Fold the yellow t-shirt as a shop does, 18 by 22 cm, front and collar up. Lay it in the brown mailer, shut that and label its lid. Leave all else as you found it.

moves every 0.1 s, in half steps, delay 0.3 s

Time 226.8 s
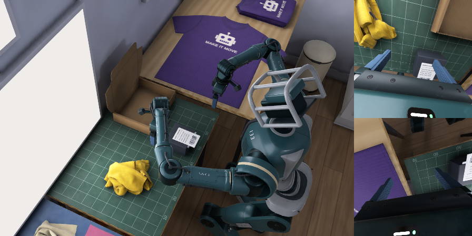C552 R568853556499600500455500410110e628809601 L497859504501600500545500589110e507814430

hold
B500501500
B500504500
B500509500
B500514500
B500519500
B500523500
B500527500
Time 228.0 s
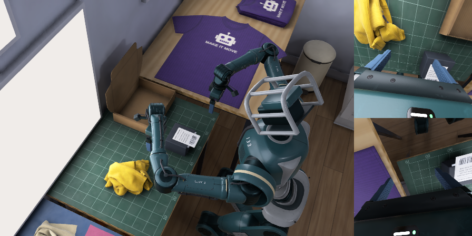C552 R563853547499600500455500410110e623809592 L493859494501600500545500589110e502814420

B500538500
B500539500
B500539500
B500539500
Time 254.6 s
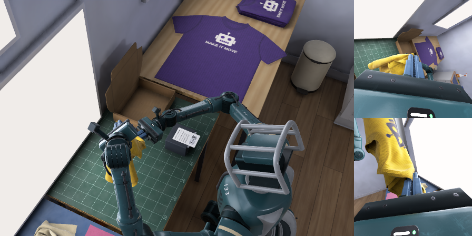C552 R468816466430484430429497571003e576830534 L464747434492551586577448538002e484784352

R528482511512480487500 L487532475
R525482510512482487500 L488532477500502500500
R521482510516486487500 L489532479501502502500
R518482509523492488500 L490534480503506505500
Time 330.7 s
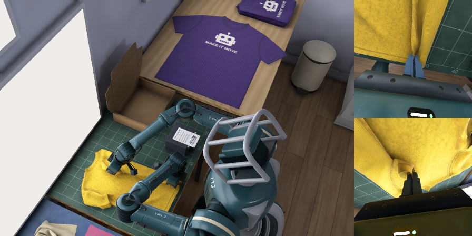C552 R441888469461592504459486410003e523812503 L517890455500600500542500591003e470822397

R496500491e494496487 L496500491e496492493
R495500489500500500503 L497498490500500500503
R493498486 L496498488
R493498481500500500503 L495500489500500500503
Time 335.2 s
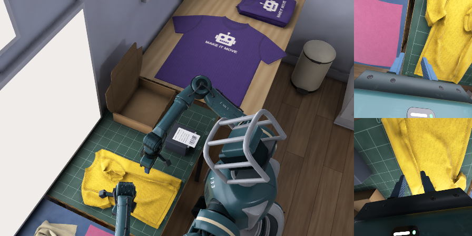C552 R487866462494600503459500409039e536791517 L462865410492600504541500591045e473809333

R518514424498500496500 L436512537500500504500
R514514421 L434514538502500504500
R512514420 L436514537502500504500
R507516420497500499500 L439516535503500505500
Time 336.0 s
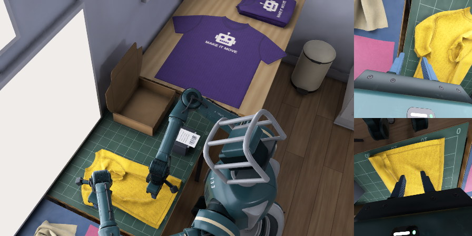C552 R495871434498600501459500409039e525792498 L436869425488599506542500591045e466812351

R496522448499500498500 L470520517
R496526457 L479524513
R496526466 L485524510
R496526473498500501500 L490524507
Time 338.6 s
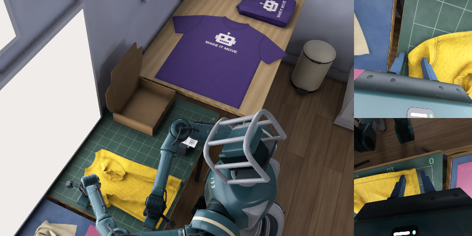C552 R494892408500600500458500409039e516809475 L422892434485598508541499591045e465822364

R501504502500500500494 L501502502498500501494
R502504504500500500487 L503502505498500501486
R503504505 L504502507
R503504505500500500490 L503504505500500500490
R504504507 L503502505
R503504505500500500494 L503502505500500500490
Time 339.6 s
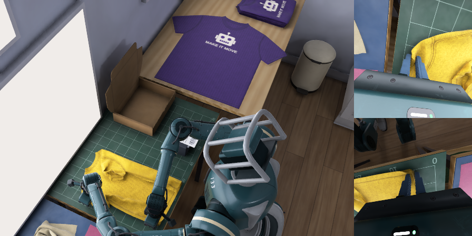C552 R495892410500600501459501409012e516809476 L423892436484598508541500591013e465822365

R502504508501500497495 L502502508
R502504508 L504504507
R503504505500500500500
hold
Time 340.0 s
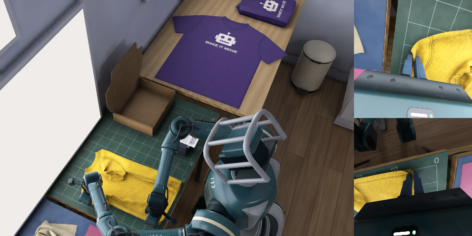C552 R496892411500600500459500409004e517808477 L423892437484598507541500591007e465823366

hold
hold
hold
R502500504 L501496502
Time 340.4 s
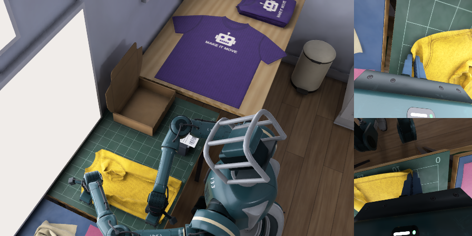C552 R496892412500600500459500409003e517808478 L424892437484598508541500591007e465823367

R502498504 L502490504
R503492505 L504480509500500500495
R502486508 L506470513
R503482510 L505466515
R505482511 L507468519501500502500
R505484511 L509470522
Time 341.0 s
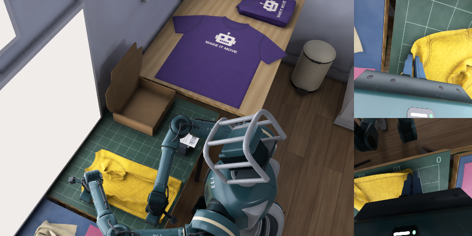C552 R496891412500600500459500409003e517808479 L424890438484598507541500591004e465822367

R504486513 L512472523
R508488516 L513478525501500502500
R509490518 L512480528e500482518
R509492518 L513482530501500502500
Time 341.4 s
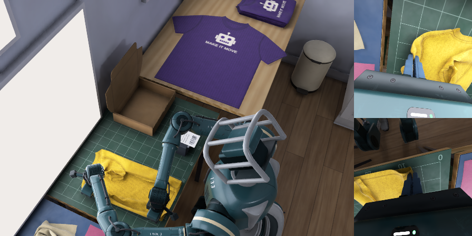C552 R497887414500600500459500409003e517805482 L426883442483598508541500591004e465819369

R509492518 L513486530
R509494518 L514492533501500502500
R507498519 L514496533
R507500519 L514500533502500504500
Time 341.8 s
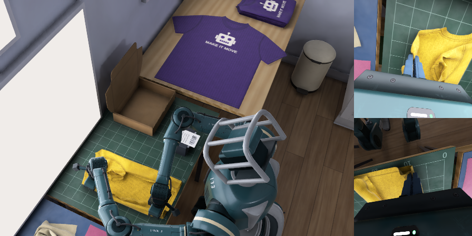C552 R499885418500600500459500409003e518803485 L428879447482598508541500591004e465816373

R507500519 L513504530
R509504518 L513508530501500502500
R509506518 L512512528501500502500
R508508516 L513516527
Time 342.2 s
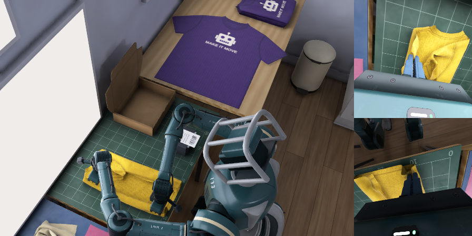C552 R500884422500600500459500409003e520802489 L431878454481598509541500591004e465816378

R507508514 L512518523501500502500
R507510514 L509522522501500502500
R506510513 L507524519
R504512509 L508524516501500502500
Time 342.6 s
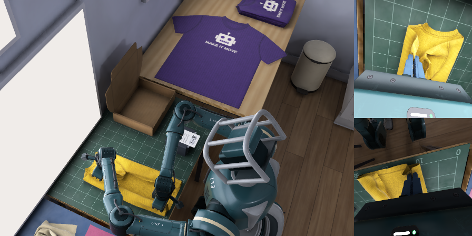C552 R502885426500600500459500409003e521802493 L434880460479597509541500591004e466817383

R504512507 L506524513
R503510505 L504520509
R502506504 L502514504
hold
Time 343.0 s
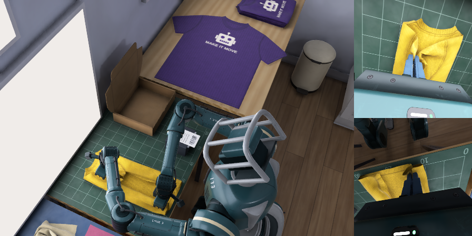C552 R503887428500600500459500409003e521802495 L436885464478597510541500591004e467820387

L500502500
hold
hold
R501500502 L501500502
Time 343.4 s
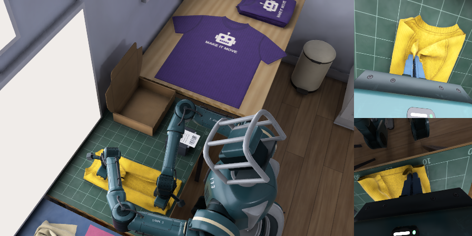C552 R504889429500600500459500409003e521803495 L437888465478597510541500591004e467822388

R503500505
R504500507 L502500504
R504500507499500498510 L502502504500500500510
R504500509499500498504 L502500504500500500503
R504500509500500500504 L503500505500500500508
R503500510 L502498508
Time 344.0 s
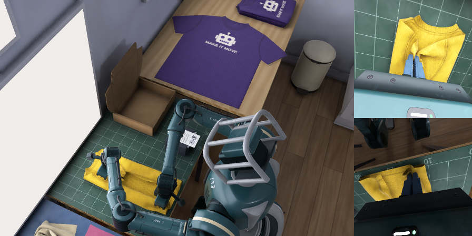C552 R504889430500600500459500409003e521803496 L437888466478597510541500591004e467822388

R503500510500500500519 L504498509500500500515
R504500509 L504498509
R504498509500500500503 L504496509
R504498509 L503496510e503492514
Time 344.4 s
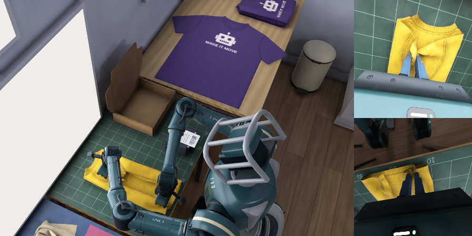C552 R505889432500600500459500409013e522803498 L437888467478597510541500591014e468822389

R505500511 L504496512500500500503
R504500509 L506498513
R504500509500500500503 L506498513
R504498507 L504496507
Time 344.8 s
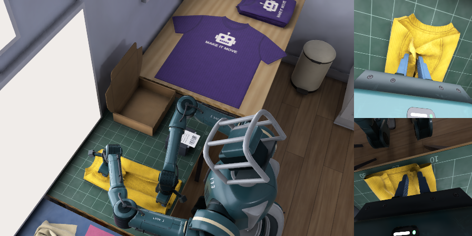C552 R506888434500600500459500409025e523802500 L438887469478597510541500591023e468821391

R504494507 L502492504500500500503
R504484507 L500482500
R503474505500500500504 L500472500
R501466506 L498464496
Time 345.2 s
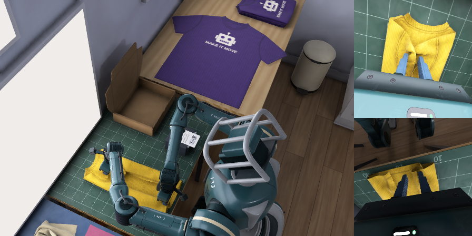C552 R507888435500600500459500409028e524801501 L439887471478597510541500591026e469821394

R501462506 L497460495500500500504
R504462507500502500500 L496462493500502500500
R504466509502508499500 L497466495500506500500
R503470514502516499500 L498472492499516498500
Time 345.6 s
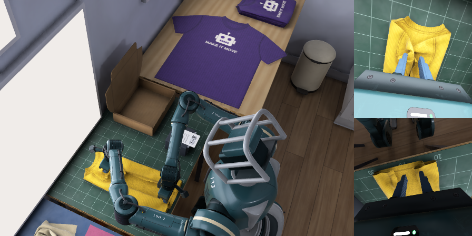C552 R507884437500600500459500409032e525798503 L439881471478597510541500591029e469818393

R502474517499522498504 L497476490496524497500
R501474524500526500500 L496476488496526497500
R501476529500528500505 L496478487496526497504
R497476535500528500500e525480528 L495478480496528497500e496484479
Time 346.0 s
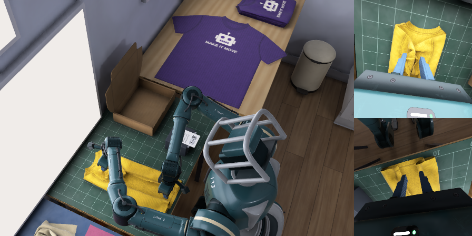C552 R508876439500600500454500411032e528794506 L439874470479597511546500589033e468815390

R496478538500528500500e527480527 L494478479496528497500
R496478542500528500500e530480529 L493478477498528496500
R495478547500526500500 L492480475498526496500
R493478553500526500500 L490482471497526499500
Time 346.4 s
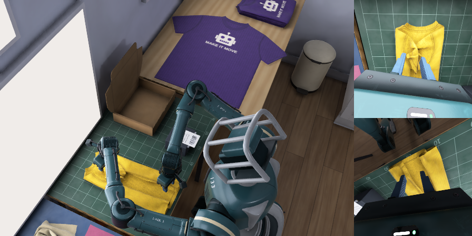C552 R508871445500600500437500422037e532791511 L438869467483598512563501578037e467813387

R493480557500528500504 L492482470496526497504
R493482562502528499500 L490484467496528497500
R491482567502528499505 L487484464496528497500
R489482568500526500500 L488486463496526497500
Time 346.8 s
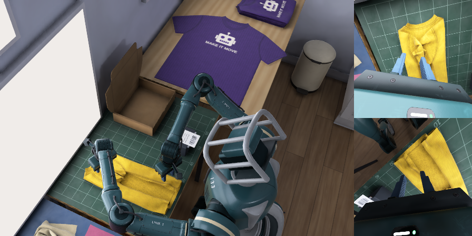C552 R507866455500600500423500436037e539787518 L436865461487598514577501564037e466811382

R489484572500526500500 L487486462496526497500
R489486577500528500500 L488488459498528496500
R489488572500526500500 L487490462498526496503
R494492546502516499500 L492496475
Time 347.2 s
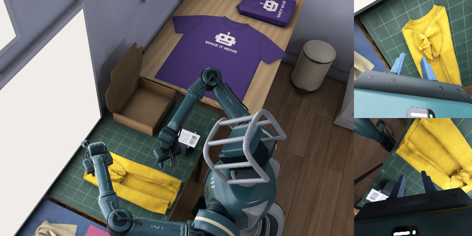C552 R505862468500600500412500453043e548787526 L434862454492599514588501547041e465810376

R497496517 L497498490498506501500
hold
R500500500 L500500500500500500500
hold
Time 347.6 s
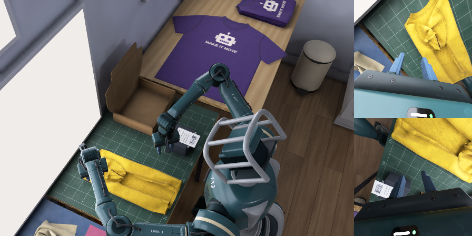C552 R503860482500600499405500469043e556787533 L431859447496599514595499532044e465810371

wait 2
R495500503498504501500
R488500504496508502500e503496501 L498500501
R481500507495514503500 L496500502503500501500
R476500510495518503500 L497500504
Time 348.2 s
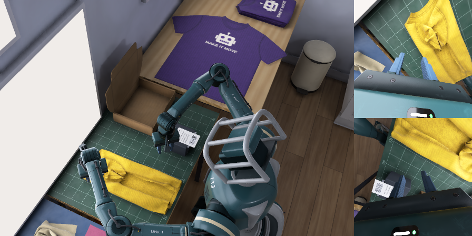C552 R503860482500600500405500469043e556787532 L431859446496599514595500531044e465810371

R470502513493522504500 L497502504505498502500
R464502513491526504500 L496502504505498502500
R456504515489532505500 L494502505505498502500
R450504516487534506500 L492502506506500504500
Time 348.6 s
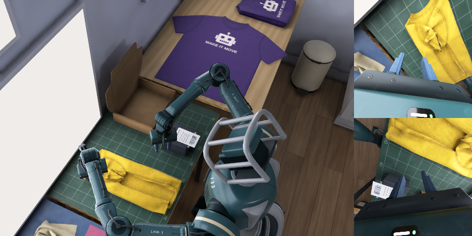C552 R499860484498600497403498478043e556787533 L431859447495599515595500531044e465810370

R450504516487536506500 L491504509506500504500
R448504517487536506500 L491504509506498504500e501496497
R448506517488536508500e489508496 L491504509507498501500
R447506515488536508500 L489504510507498501500
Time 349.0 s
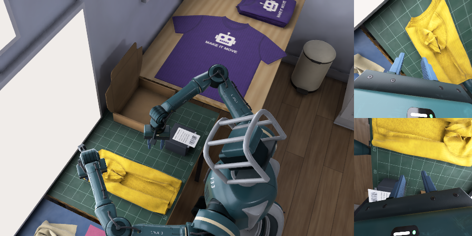C552 R491860487494599490400494499043e555790533 L430860448494598519595500532044e465811369

R449504514488536508500 L489506510506500504500
R447510515487536506500 L489510510506500504500
R447508515487536506500 L488508513508500503500
R446508513489536505500 L487508511507498501500
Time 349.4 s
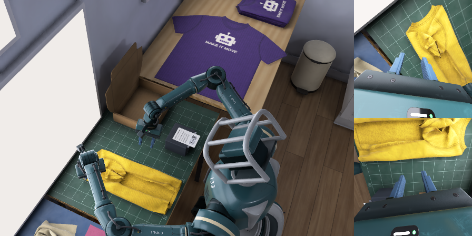C552 R480861490486598484404490526043e553792533 L428861450492597523594499533044e465810369

R446508513490536507500 L488510513505498502500
R446510513488534508500 L489510514506498504500
R446510513488536508500 L489510514506500504500
R445510512487536506500 L487510513506500504500
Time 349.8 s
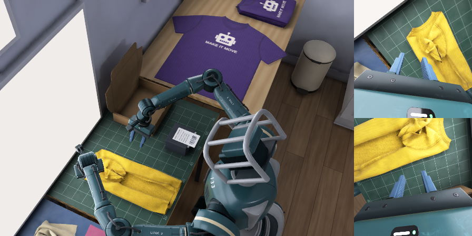C552 R468863493477595480415490551043e550796532 L425863452490595528594500534044e465812370

R445512512487536506500 L487512513508498503500
R446514513488534508500 L487514513
R445518512492528506500 L487518513503500501500
R445522510494522505500e466518472 L487526515503500501500
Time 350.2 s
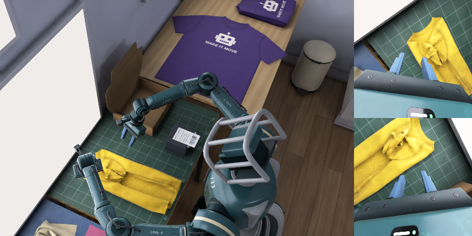C552 R457865496467592479431493572043e545799529 L423865455488594532594500534044e465814371

R445532505495518503500 L486536516
R444538504496518504500 L485544519
R448544499496516504500 L487546518
R453542499496514504500 L487544515
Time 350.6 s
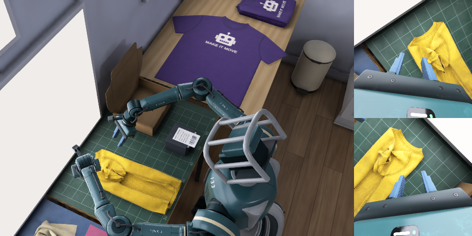C552 R446869498460589480448496585043e540804525 L420869458487593535594500535044e465817374

R459536498496512502500 L488540513
R466530499496510502500 L490534512
R475524499499508503500 L492526511
R482516500499506503500 L495516507
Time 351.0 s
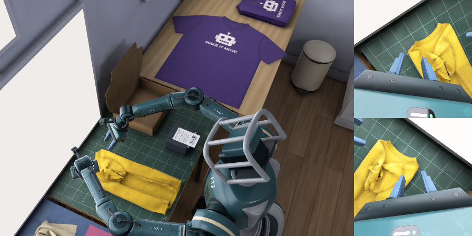C552 R434877498455587481459499591043e532812517 L417878462487593535594499535044e466822380

R490508498 L497508504
hold
R500500500
hold
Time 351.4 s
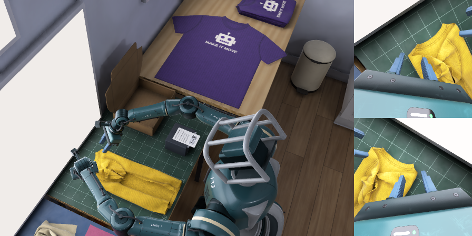C552 R429882498453587482464500593043e528818511 L415884464487593535594500535044e467825384

hold
hold
R499510498 L500510500
R499520498 L501520502
R498528496 L503528501
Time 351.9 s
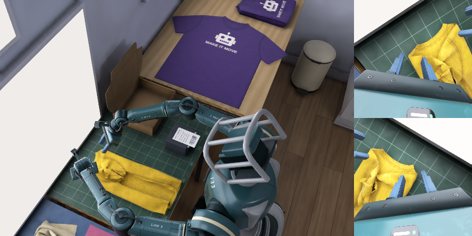C552 R428883498453587482465500594043e527818510 L415884464487593535594500535044e467825384

R499528498 L503528501
R500526496 L502526499
R499524498 L500524500
L500514500
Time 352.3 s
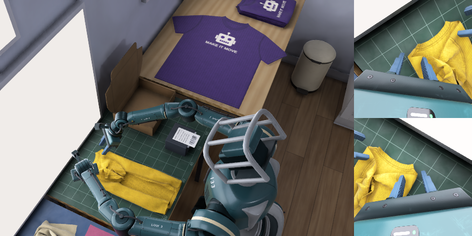C552 R428887498453587482465500594043e527820509 L416888464487593535594500535044e467827385

R500508500
hold
hold
R501506497502500499494 L503504501498500501492
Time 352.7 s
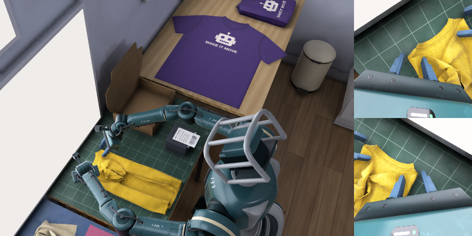C552 R428890497453586482465500594043e526823508 L416891464487592536594500535044e468829386

R502504495502500499486 L505502502498500501485
R504504494 L506502504
R503504496500500500490 L503502501500500500488
R502504495 L505502502
R503504496500500500491 L505502502500500500490
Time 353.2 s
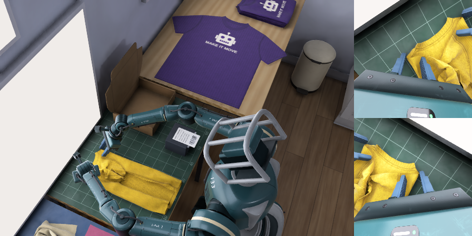C552 R428890497453586482465500594031e526823508 L417891465487593536594500535034e468829385

R504504494 L505502502500500500490
R503504496502500499495 L505502502500500500494
R503504496 L505502502
R503504496502500499495 L505502502498500501495
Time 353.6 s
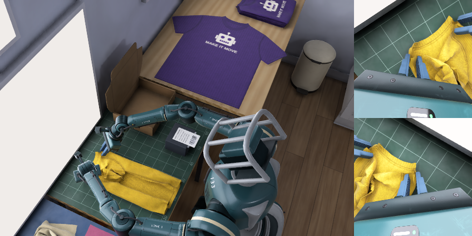C552 R428890495453586482465501594013e527822509 L418891465487592536594500535014e468829385

R504504494 L506502504
L506502504
R503504496
hold
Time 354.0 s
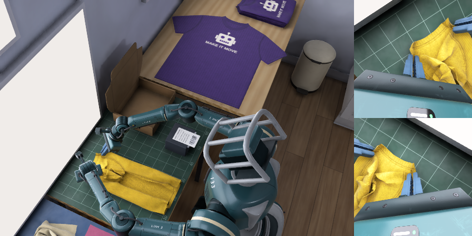C552 R429890494453586482465500594003e527821509 L419891466486593535594500535004e468829384

hold
hold
R502504499499500498500
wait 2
R502496499 L503494501
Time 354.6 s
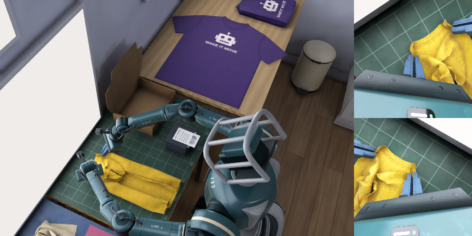C552 R429890494453586483465500594003e527821509 L420891466486593535594500535004e468829384

R504484498500498500500 L503482501500502500500
R505466497500496500500 L504466498500504500500
R509452496500496500500 L507456496502504499500e492472484
R512448496500496500500 L511452495502506499500
